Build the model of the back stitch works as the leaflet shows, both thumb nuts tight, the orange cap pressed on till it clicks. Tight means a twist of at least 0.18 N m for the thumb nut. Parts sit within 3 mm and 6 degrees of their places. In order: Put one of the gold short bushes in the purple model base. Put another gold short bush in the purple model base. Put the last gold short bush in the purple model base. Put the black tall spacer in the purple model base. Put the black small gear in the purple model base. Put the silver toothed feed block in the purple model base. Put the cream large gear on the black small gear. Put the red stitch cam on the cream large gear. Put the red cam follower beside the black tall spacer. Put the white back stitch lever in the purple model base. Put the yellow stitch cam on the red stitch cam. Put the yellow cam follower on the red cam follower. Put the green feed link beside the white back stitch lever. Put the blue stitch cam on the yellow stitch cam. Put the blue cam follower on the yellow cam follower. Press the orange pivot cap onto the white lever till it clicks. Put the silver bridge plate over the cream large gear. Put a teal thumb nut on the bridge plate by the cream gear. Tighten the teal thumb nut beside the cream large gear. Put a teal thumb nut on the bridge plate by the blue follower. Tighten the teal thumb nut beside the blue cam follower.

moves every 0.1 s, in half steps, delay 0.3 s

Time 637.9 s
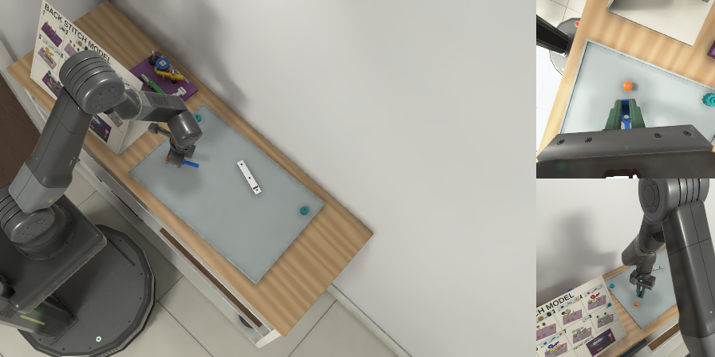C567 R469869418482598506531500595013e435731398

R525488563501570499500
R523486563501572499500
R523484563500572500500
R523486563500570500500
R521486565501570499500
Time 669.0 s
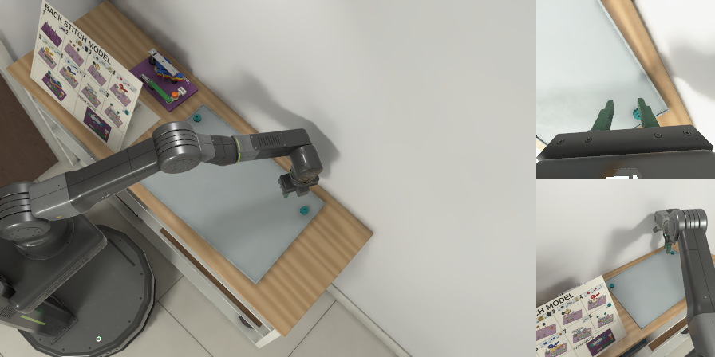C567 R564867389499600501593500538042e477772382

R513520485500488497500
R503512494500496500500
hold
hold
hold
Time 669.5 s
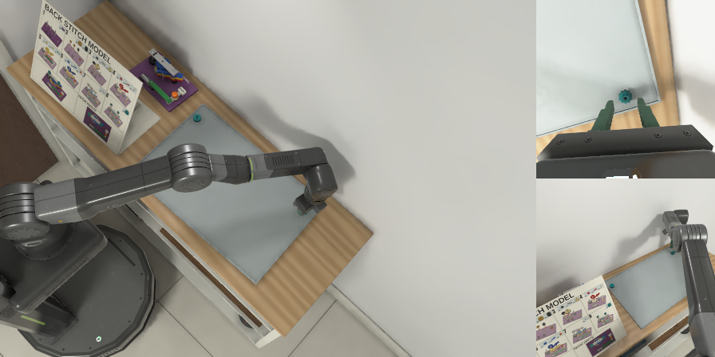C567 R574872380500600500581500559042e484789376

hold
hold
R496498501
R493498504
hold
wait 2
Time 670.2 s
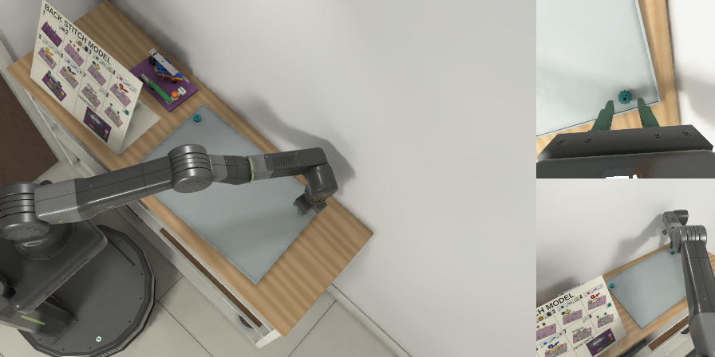C567 R574873380500600500581500559042e484790376

R494504503
R491510505500502500500
R491518505500504500500
R494522503
R496522501500504500500
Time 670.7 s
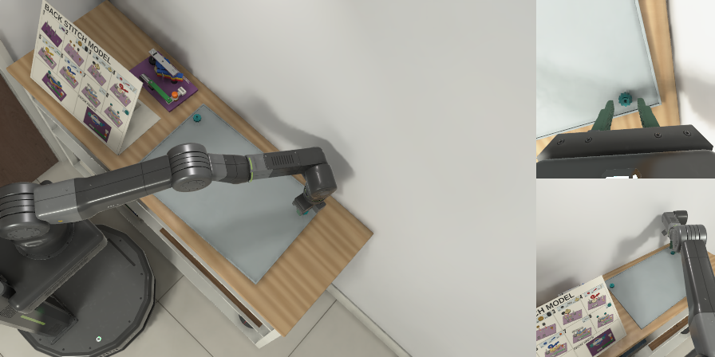C567 R573874381499600500581500559042e484789376

R497516500
R497506500
R497500500
R497498500500500497460
R497498500499500499460
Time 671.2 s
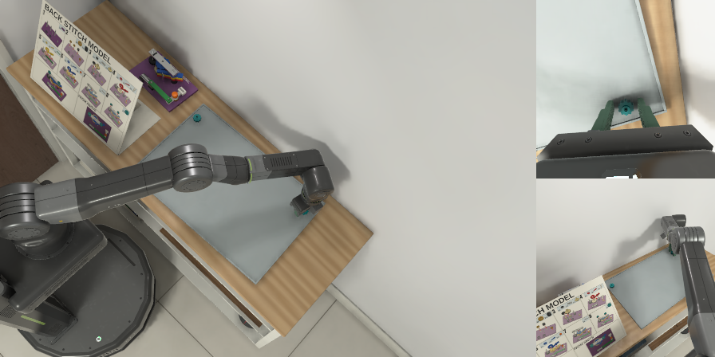C567 R573879381499600500582501557042e484792377

R497496500500500500460
hold
R497496500500500500466
R497496500
hold
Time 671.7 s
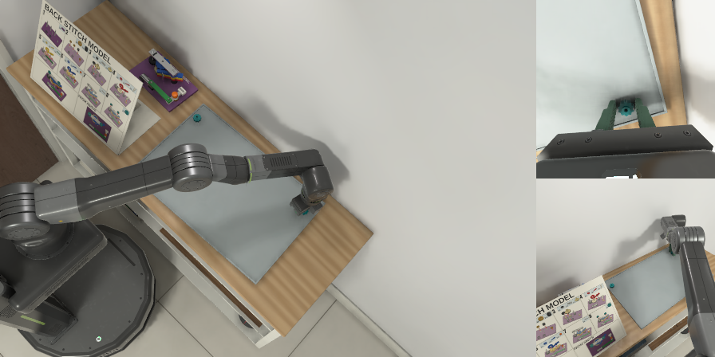C567 R573879382500600500582500557027e484792377

hold
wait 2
R496484501
R490470507
R470460527501498499500
R450460546500496500500
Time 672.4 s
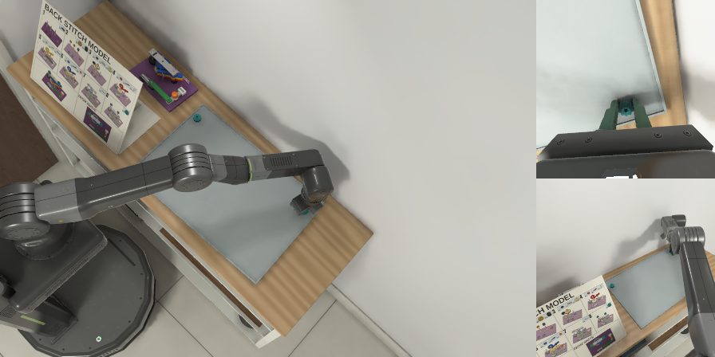C567 R572879381499600500582501557026e484792377

R433466564500494500500
R426478570500494500500
R422484574500494500500
R421486577500494500500
R421486577500494500500
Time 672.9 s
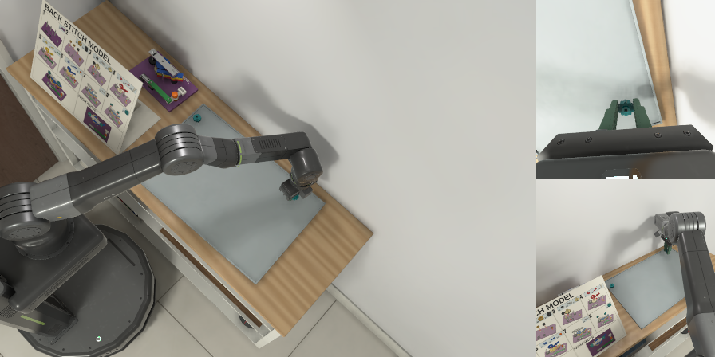C567 R561870393500600500580500559026e478775382

R422488574500494500500
R422488574501494501500
R421486577500494503500
R421486577499494501500
R423488576500494500500
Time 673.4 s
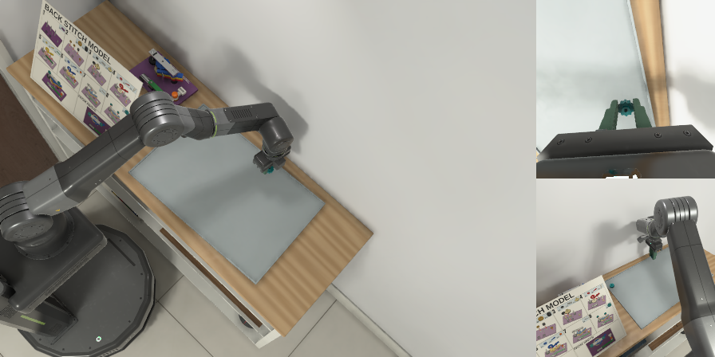C567 R541867414501600500577499564026e466760393

R422488574500494500500
R423486576500494500500
R421486577501494501500
R422488574501494501500
R422488574500494500500
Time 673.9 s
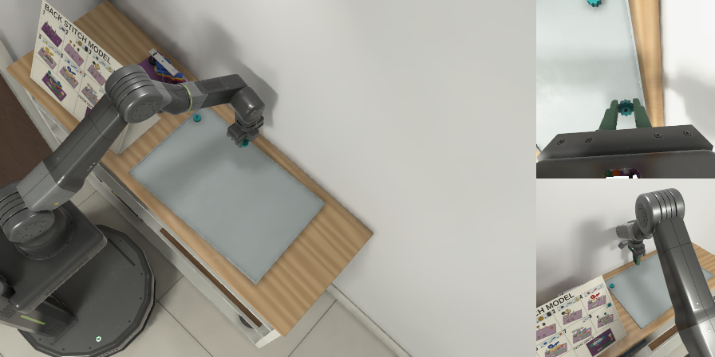C567 R520864435500600499573500568026e453751403

R423486576500494500500
R423488576500494500500
R423488576501494501500
R423488576501494501500
R423488576501494499500
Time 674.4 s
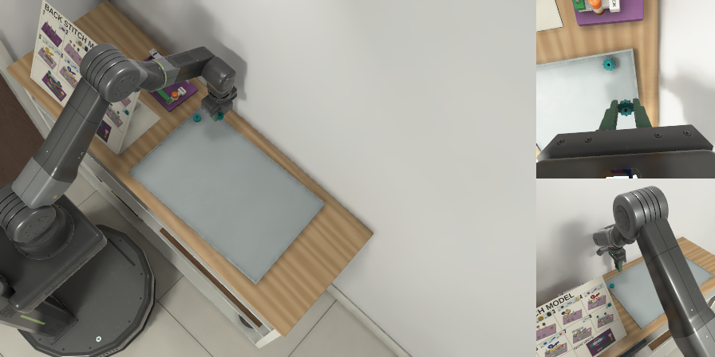C567 R500861456500600499569500572026e440746413

R422488574501494499500
R423486573501494501500
R424486574501494501500
R424488574500494500500
R423488573500494500500
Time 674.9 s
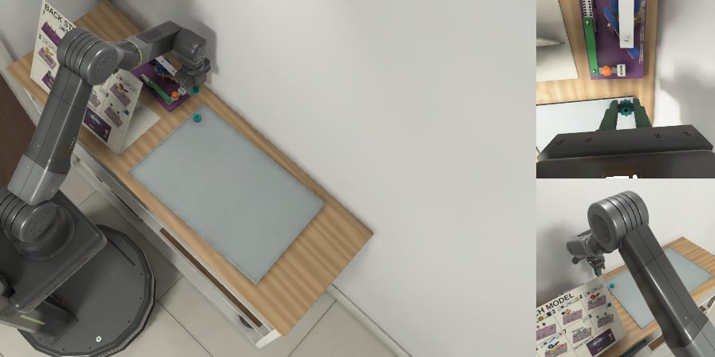C567 R479858477500600500565500576026e427745422

R423488573500494500500
R423490573501494501500
R426492573501494501500
R433496566500494500500
R441504557
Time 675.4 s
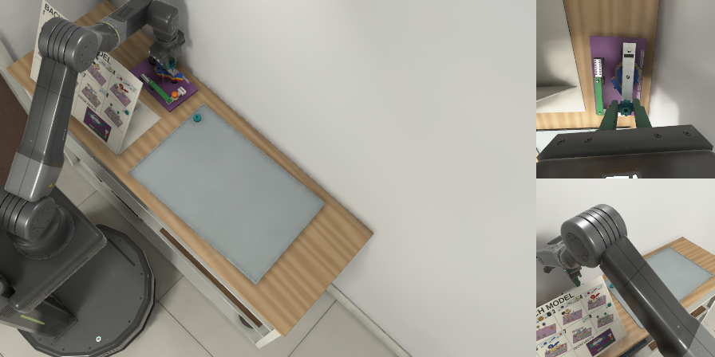C567 R458855498500600500561500580026e415748431

R460514536501498501500
R481520515501498501500
R496512501
hold
hold
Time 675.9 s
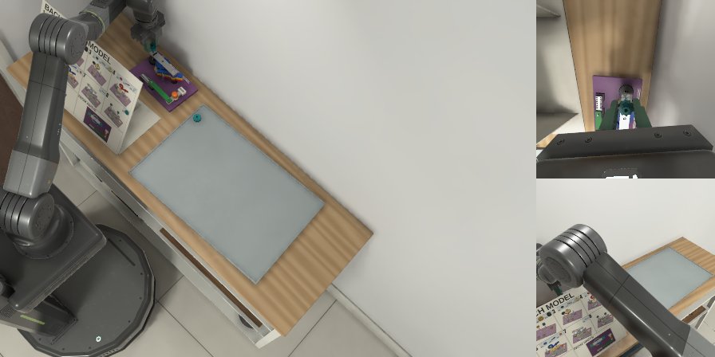C567 R443857513500600499558501582026e406755440

hold
hold
R503498497
R504498496
hold
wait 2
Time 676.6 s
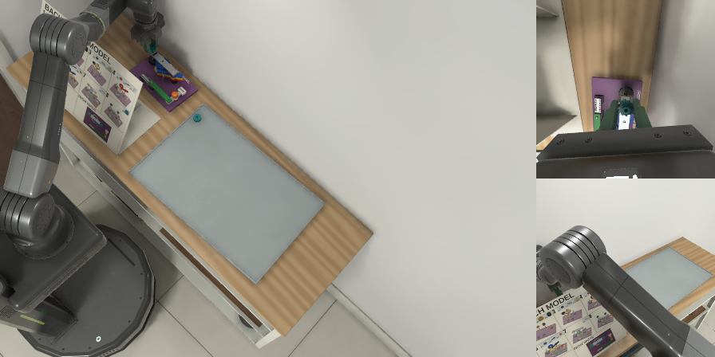C567 R443858513500600500557500582026e406756440

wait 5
R500502497
R500506497
R500512497
R500516497
R500512497
hold
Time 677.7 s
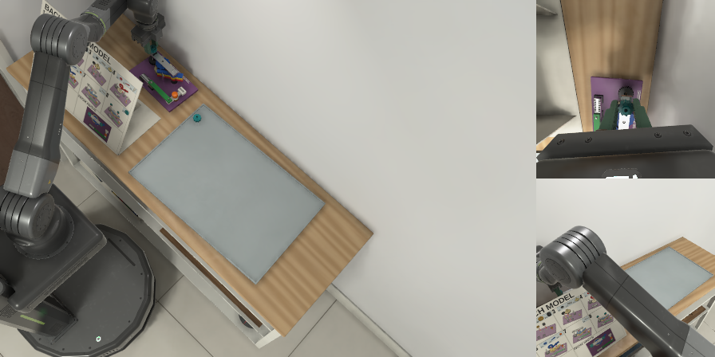C567 R444859513500600500557500582026e406756440

hold
R500498497500544500500
R501498499500586500500
R503498500500602500500
R504498499500604500500
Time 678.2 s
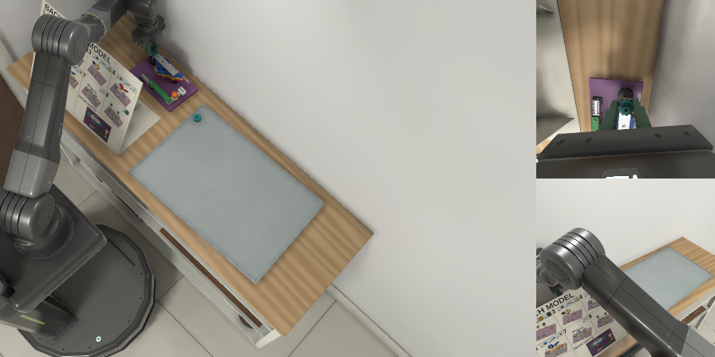C567 R444862513500600500560500580026e407757441

R503498497500604500500
R503498497500604500500
R504498496500604500500
R503498494500604500500
R503498494500602500500
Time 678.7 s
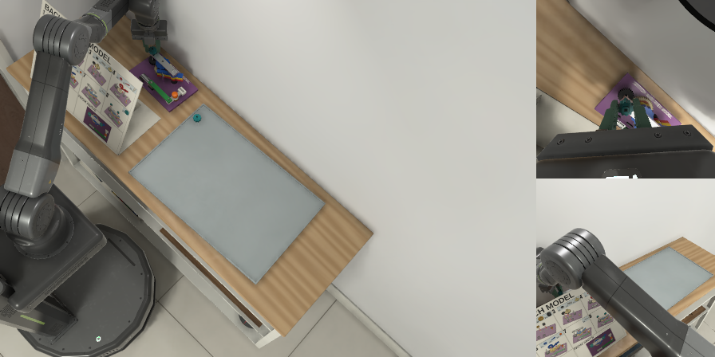C567 R445862514500600500600500496026e407758441

R503498494500602500500
R502498493500604500500
R500498494500604500500
R500498494500604500500
R499498493500604500500
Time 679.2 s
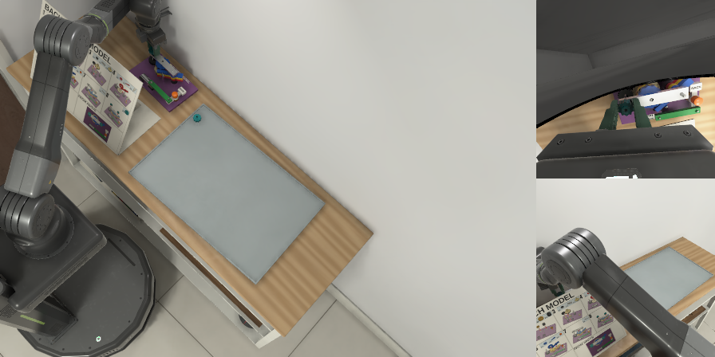C567 R445862513500600500553500415026e407758441

R499498493500604500500
R497498494500604500500
R497500494500604500500
R497500494500596500500
R497498497500560500500
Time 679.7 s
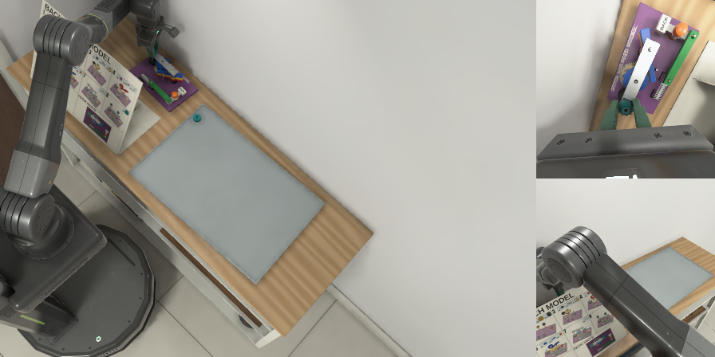C567 R446862512500600500459500409026e408757441

hold
hold
hold
R500500497500500500511
hold
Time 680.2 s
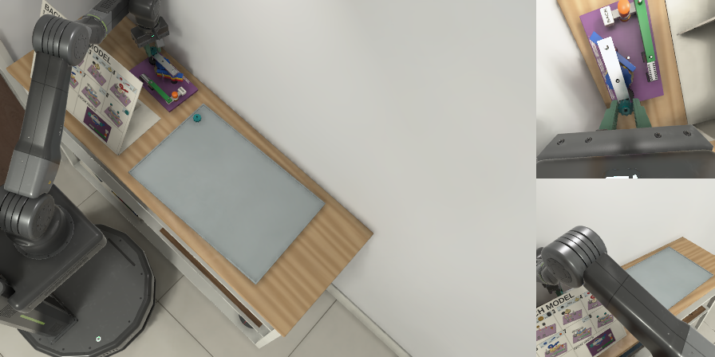C567 R445862512501600500417500445026e407756440

hold
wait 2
R500496497
R500496497501478501500
R499496499501438501500
R499498499500410500500
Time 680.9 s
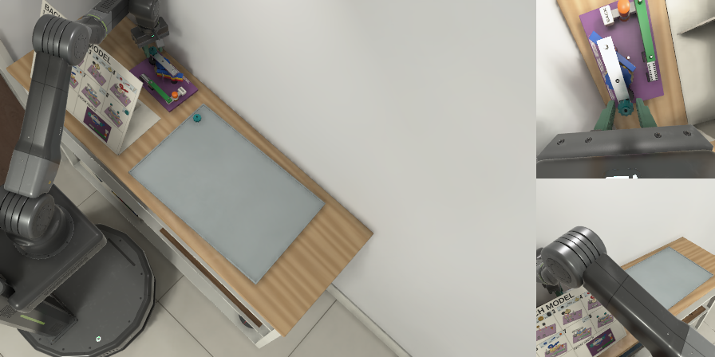C567 R445862512500600500417500445037e407757441

R499498499500400500500
R500498497500400500500
R500498497500400500500
R500498497500400500500
R500498497500400500500
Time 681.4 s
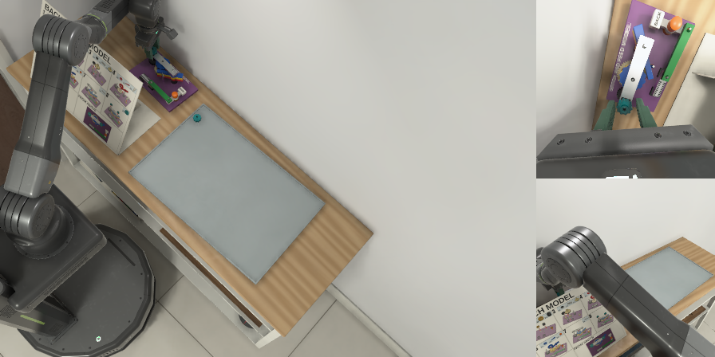C567 R445862512500600500470500404037e407757441

R500498497500400500500
R499498499500400500500
R499498499500400500500
R500498497500400500500
R500498497500400500500
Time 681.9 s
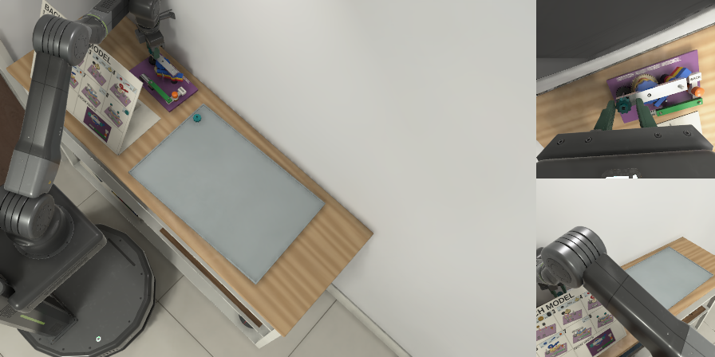C567 R445862512500600500560500420037e407757441

R500498497500402500500
R499496499500402500500
R499496499500400500500
R499498499501400501500
R500498497501400501500
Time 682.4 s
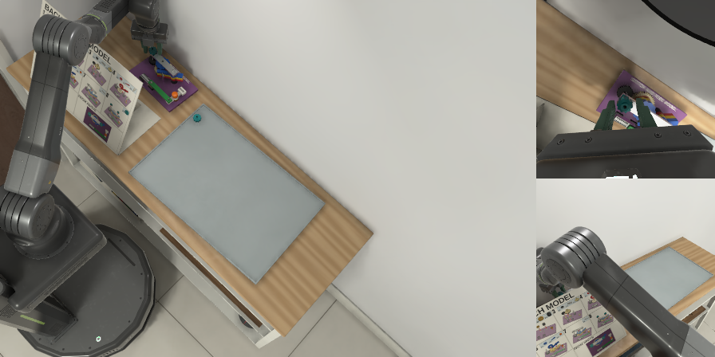C567 R445862512500600500600500501037e407757441

R500498497501400499500
R500498497501400499500
R500498497500422500500
R500498497500462500500
hold
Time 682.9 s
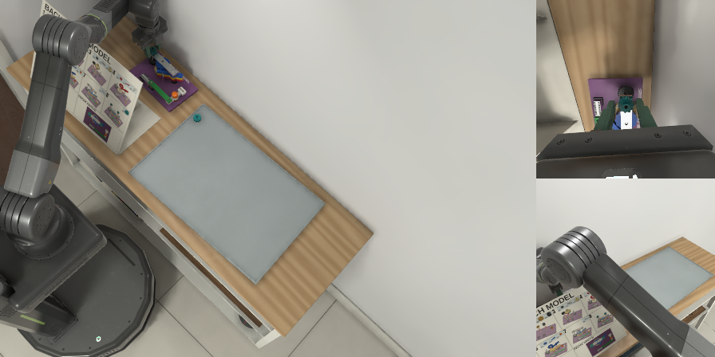C567 R444862512500600500558500582037e407757441

hold
R500498497500502500463
hold
hold
hold
hold
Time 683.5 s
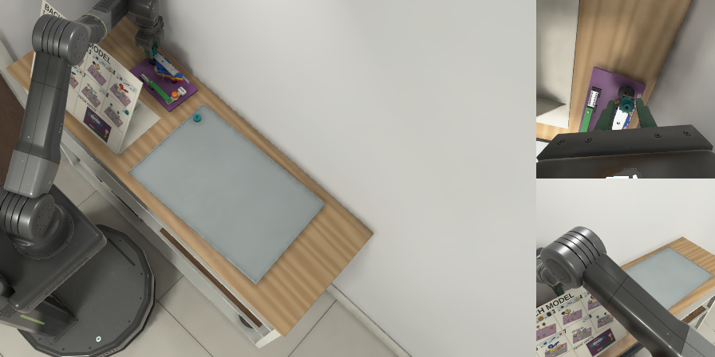C567 R444862512500600500535500594037e407757441

hold
R500498494500522500500
R500498494500562500500
R500498494500590500500
R499498496500600500500
R499498496500602500500
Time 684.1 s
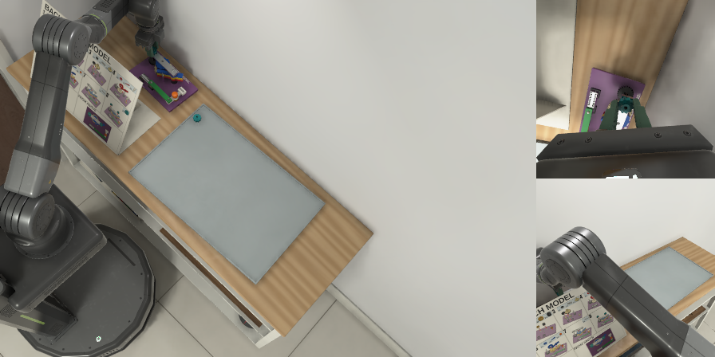C567 R444862512500600500541500591026e407757441

R500498494500602500500
R500498494500602500500
R500498494500602500500
R502498496500600500500
R502498496500600500500
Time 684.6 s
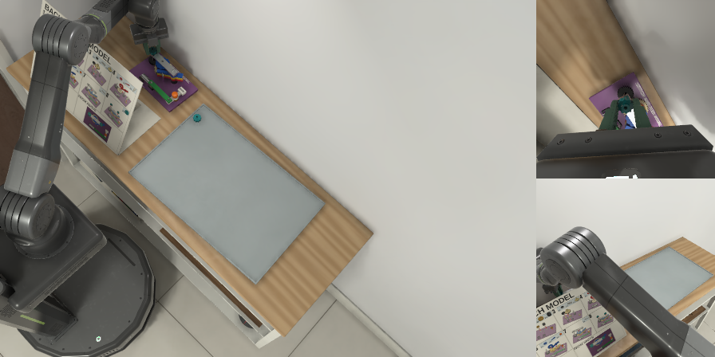C567 R444862512500600500597500525026e407757441

R502498496500602500500
R502498496500602500500
R502498496500602500500
R502498496500602500500
R502498496500600500500
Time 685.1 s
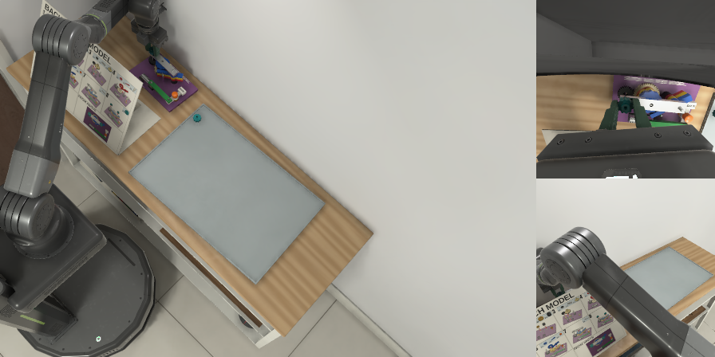C567 R444862512500600500577500437026e407757441

R502498496500600500500
R500498494500602500500
R500498494500602500500
R500498494500602500500
R500498494500602500500
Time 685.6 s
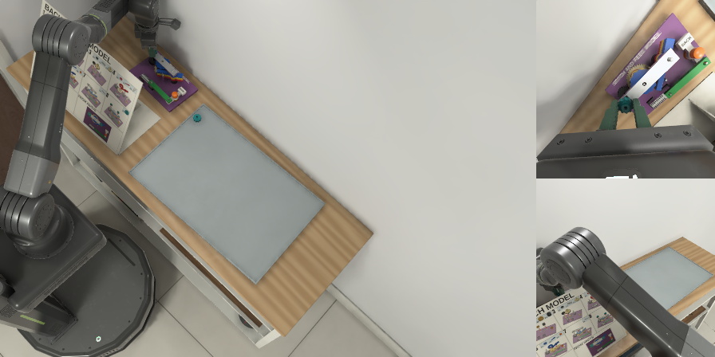C567 R444862512500600500494500400026e407757441

R500498494500578500500
R500498494500538500500
hold
hold
R500498494500500500511
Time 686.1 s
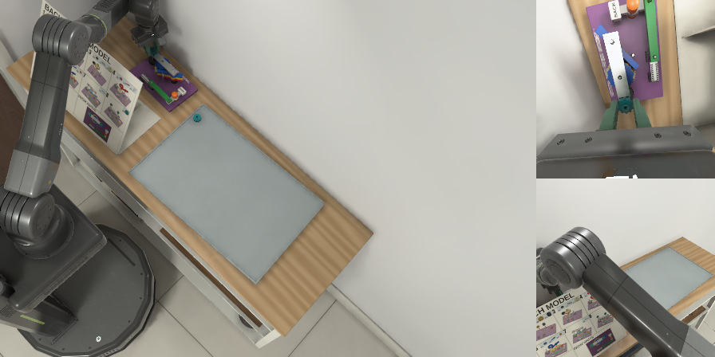C567 R444862513500600500419500441026e407757441

hold
hold
hold
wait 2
R501498499500494500500
R500498497500458500500
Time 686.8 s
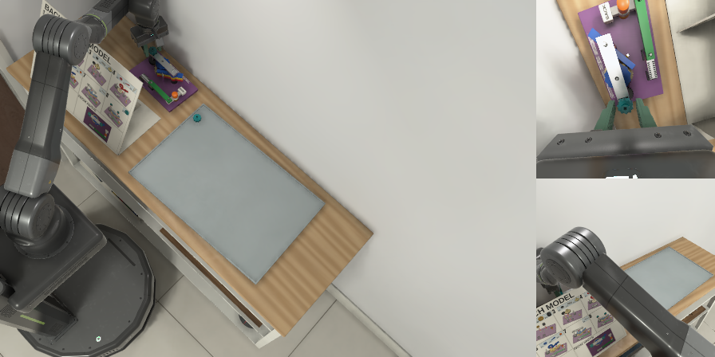C567 R444862512500600500417500445037e407757441

R500498497500420500500
R500498497500404500500
R500498497500402500500
R500498497500400500500
R500498497501400501500
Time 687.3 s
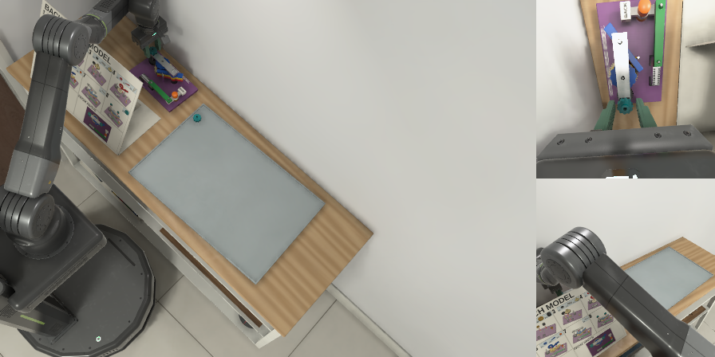C567 R444862512500600500438500422037e407757441

R500498497501400501500
R500496497500400500500
R500496497501400499500
R500498497500400500500
R500498497500400500500
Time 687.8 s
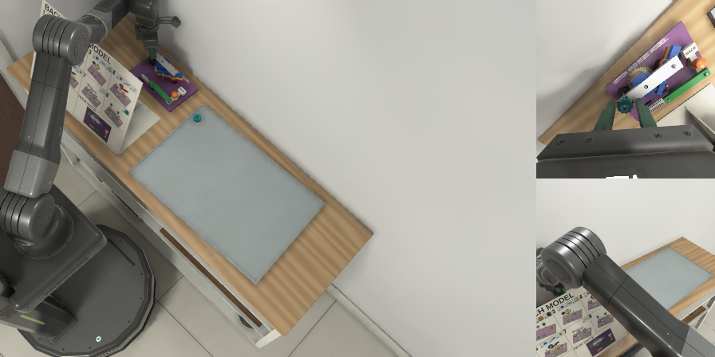C567 R444862512500600500526500403037e407757441

R500498497500400500500
R500498497500400500500
R500498497500400500500
R500498497500402500500
R500498497500402500500
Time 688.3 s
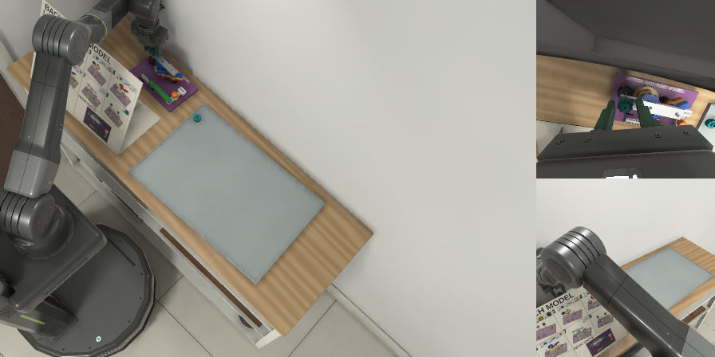C567 R444862512500600500594500465037e407757441

R500498497500400500500
R500498497500400500500
R500498497501400501500
R500498497501406501500
R500498497501442499500
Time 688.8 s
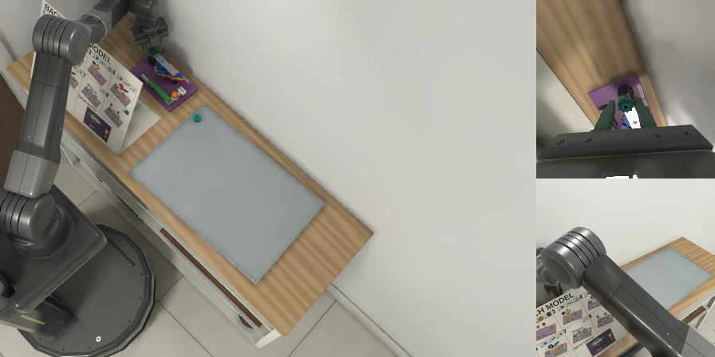C567 R445862512500600499584500555037e407757441

R500498497501480499500
hold
R500498497500500500463
hold
hold
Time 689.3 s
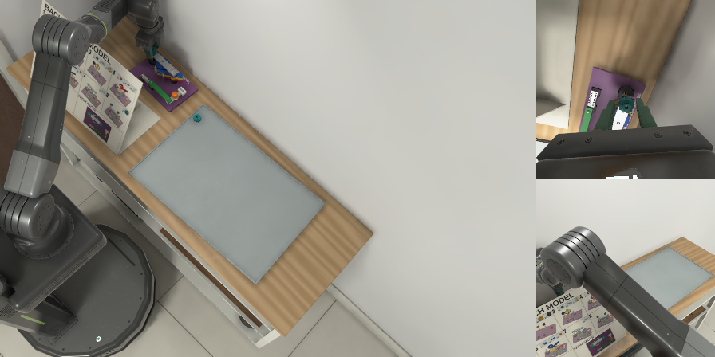C567 R444862512500600500535500594037e407757441

hold
hold
hold
R500498494500508500500
R500498494500542500500
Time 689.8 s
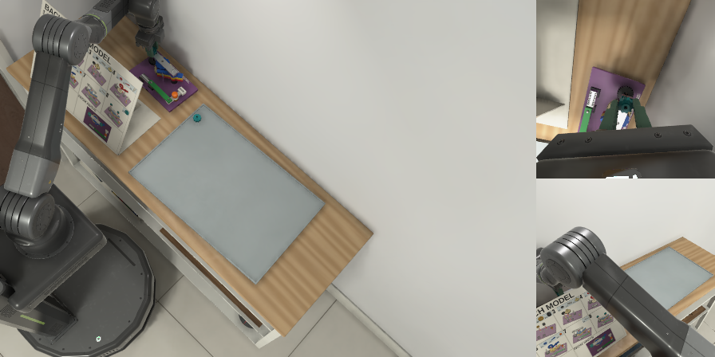C567 R445862512500600500535500594026e407757441

R500498494500580500500
R500498494500598500500
R500498494500602500500
R500498494500602500500
R500498494500600500500
